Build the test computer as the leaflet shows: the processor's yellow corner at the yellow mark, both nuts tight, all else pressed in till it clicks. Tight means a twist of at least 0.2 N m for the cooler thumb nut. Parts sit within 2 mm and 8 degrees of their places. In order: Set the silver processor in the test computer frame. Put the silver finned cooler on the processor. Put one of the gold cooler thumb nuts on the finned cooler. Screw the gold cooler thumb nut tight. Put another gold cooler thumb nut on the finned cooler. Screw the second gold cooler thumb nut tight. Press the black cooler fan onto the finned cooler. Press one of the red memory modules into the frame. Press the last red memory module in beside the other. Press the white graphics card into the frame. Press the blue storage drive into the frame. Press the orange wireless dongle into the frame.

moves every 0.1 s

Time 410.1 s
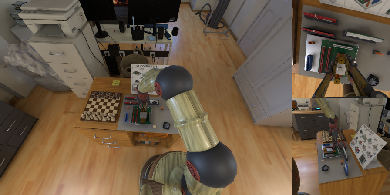C557 R495716364500600500598500517024e521565303

R501504499
R501505499
R501504499500503500500
R501502499500523500500
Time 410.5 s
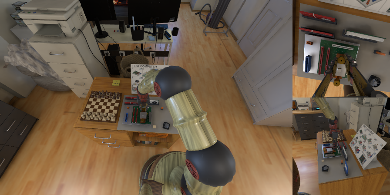C557 R495718365500600500599500513024e520566304

R501500499500544500500
R501500499500557500500
R501500499500560500500
R501500499500560500500
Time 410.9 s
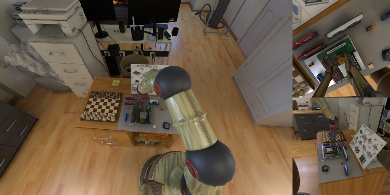C557 R495718365500600500580500440024e520566304

R501500499500560500500
R501500499500560500500
R501500499500560500500
R501500499500560500500
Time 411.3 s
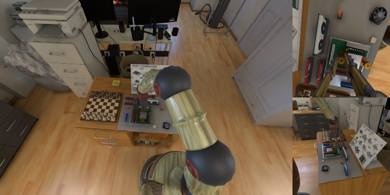C557 R495718365500600500509500400024e520566305

R501500499500560500500
R500500499500560500500
R500500499501560500500
R500500499501560501500
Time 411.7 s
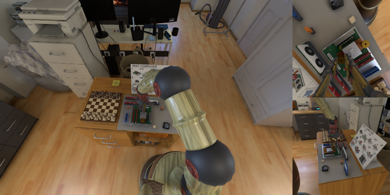C557 R495718365501600500432501426024e520566305

R500500499501560501500
R500500499500560501500
R500500499500560501500
R500500499500560501500
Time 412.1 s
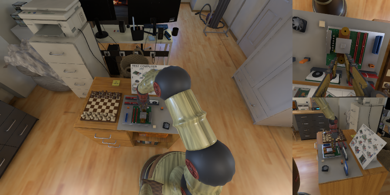C557 R495718365501600500400501501024e520566305

R500500499501560500500
R500500499501560500500
R500500499501560501500
R500500499501560501500
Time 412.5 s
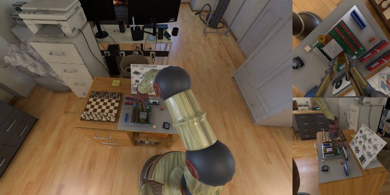C557 R495718364501600500434501575024e520566304

R500500499501560501500
R500500500501560500500
R500500500501560501500
R500500500501560501500
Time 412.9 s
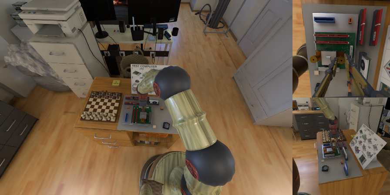C557 R495718364500600500511500599024e520566305

R500500500501560501500
R500500500500560500500
R500500500501556500500
R500500500501537500500
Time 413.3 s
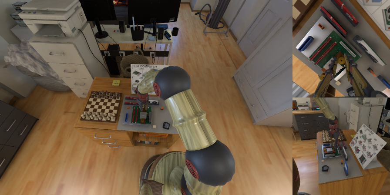C557 R495718365500600500578500562024e520566305

hold
hold
hold
R501500499500501500510
hold
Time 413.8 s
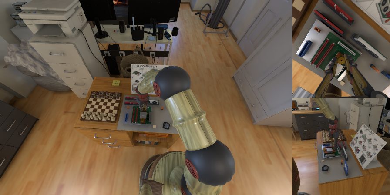C557 R495718365500600499582500557024e520567305

hold
hold
hold
hold
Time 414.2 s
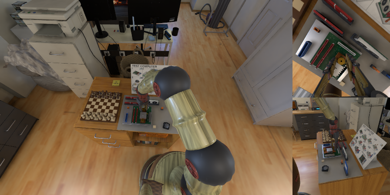C557 R495719364501600500582500557034e520567304

hold
hold
R500498499500487500500
R500498499500465500500
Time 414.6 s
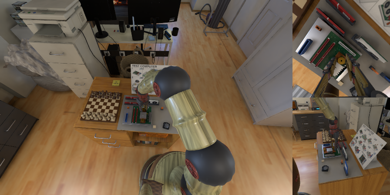C557 R495719364501600500575500567034e520567304

R501498499500448500500
R501498499500442500500
R501498499500441500500
R501498499500440500500
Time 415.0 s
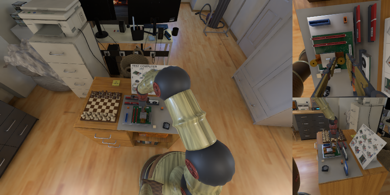C557 R495719364501600500503500600034e520566304

R501498498500440500500
R501498499500441500500
R501498499500441500500
R502498499500441500500
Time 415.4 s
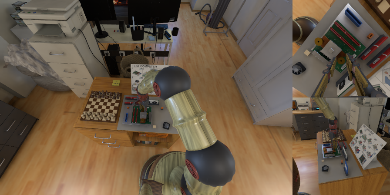C557 R495719364501600500428500569034e520566304

R502498499500441500500
R501498499500441500500
R501498500500441500500
R501498499500441500500
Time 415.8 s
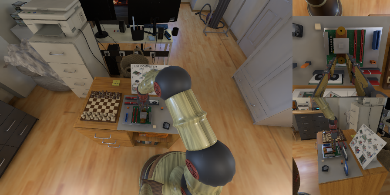C557 R496719364500600500400500493034e520566304

R501498499500441500500
R500498499500440500500
R500498500500440499500
R500498500500441499500
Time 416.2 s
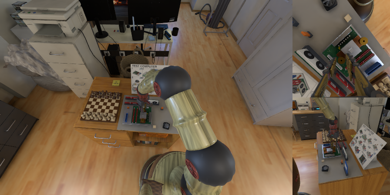C557 R495719365501600500439500421034e520566304

R501498499500441500500
R501498499500441500500
R501498499500441500500
R500498499500441500500
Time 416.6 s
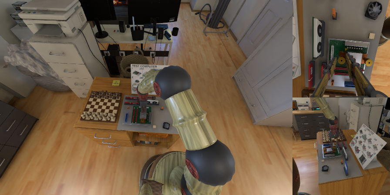C557 R495718365500600500517500401034e520566304

R500498499500441500500
R500498499500441500500
R500498499500440500500
R500498499500440500500
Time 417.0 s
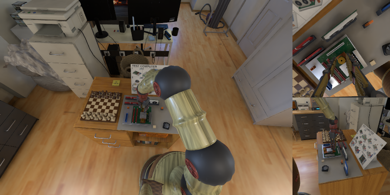C557 R495718365500600500585500447034e520566304

R501498498500441500481
R501498498500441500500
R501498498500466500500
R500498499500510500500
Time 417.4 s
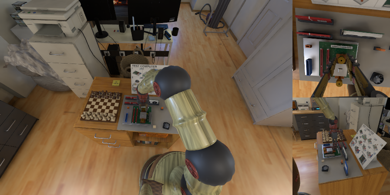C557 R495718364501600500600499504034e520566304

R501499500500545500500
R501499500501558500500
R501498499501559500500
R501498499501559500500
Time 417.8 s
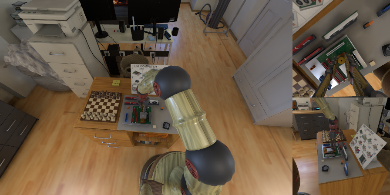C557 R495718365501600500573500432025e520566304

R501498499500559501500
R501498499500560501500
R501498499500560501500
R501498499500559500500
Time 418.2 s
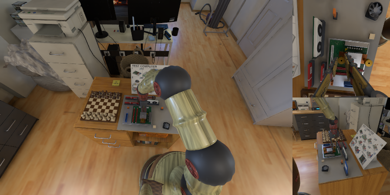C557 R496718364500600500498500400024e520566304

R501498499500559500500
R501498499501559500500
R501498499501560500500
R500498499501560500500
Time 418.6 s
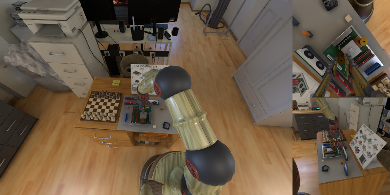C557 R496719364500600500424500434024e520566304

R500498499500559500500
R500498499500559500500
R500498499501559500500
R500498499501559500500
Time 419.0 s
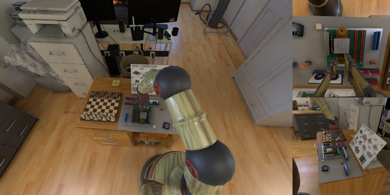C557 R496719364501600500401501512024e520566304

R500498499501559500500
R500498499501560500500
R500498499501560500500
R500498499501559501500
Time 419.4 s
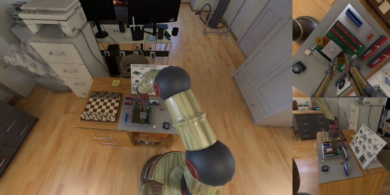C557 R495719364501600500442501582024e520566304

R500498500500559501500
R500498500501559501500
R500498500501560500500
R500498500501560500500
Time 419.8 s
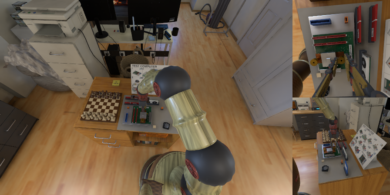C557 R495719364501600500522500598024e520566304

R500498500501559500510
R500498500501559500500
R500498500501547500500
R501498500501525500500
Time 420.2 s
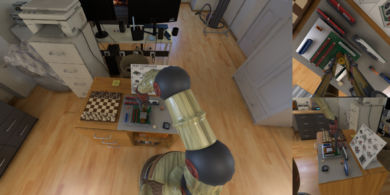C557 R495718365500600500581500559029e520566304

hold
hold
hold
hold
hold
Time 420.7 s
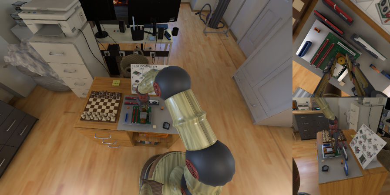C557 R495719364501600500582499557034e520566304

R500499498500477500500
R500498498500454500500
R501498498500441500500
R501498499500441500500
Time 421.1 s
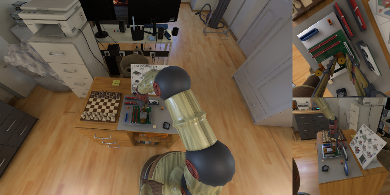C557 R495719364500600500543500590034e520566304

R501498499500441500500
R501498499500441500500
R501498499500440500500
R502498499500440500500
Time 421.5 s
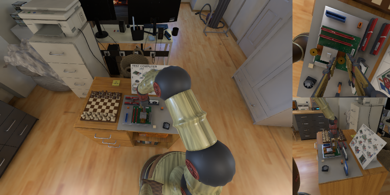C557 R495719364500600500462500592034e520566304

R501498499500441500500
R501498499500441500500
R501499499500441500500
R501499499500441500500
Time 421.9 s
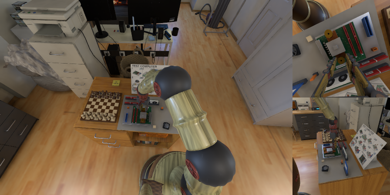C557 R495719364500600500406500534034e521566304

R501498499500441499500
R501498499500441499500
R501498500500441500500
R501498500500441500500
